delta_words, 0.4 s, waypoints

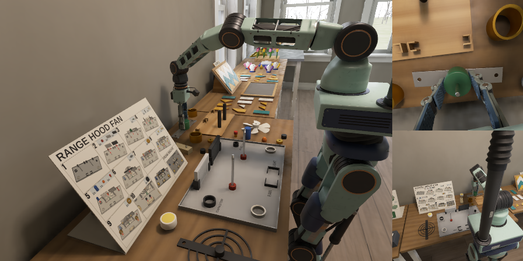R -88 501 1135, 0 100 0, -22 0 -98, 54. Base. Camera 535, -2 44 90, 100 5 0

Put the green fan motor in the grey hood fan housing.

R right 16 up 46 near 31 tipaway 0 close 10 B500500500
